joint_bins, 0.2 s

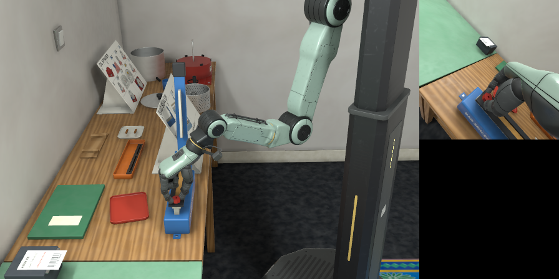R joints -67 11 103 -10 -76 15, 326 524 116, 2 3 -100, 62 78 4, 6, tips 13 38 148, 23 74 149, 8 53 80, -13 50 71. Torso joints 691. Base. Camera -491 1414 941, 54 -71 -46, -81 -59 -4

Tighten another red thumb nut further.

124 129 127 116 125 145 0 129 129 128 128 128 128 128 128 126 128 129 126 128 128 128 128
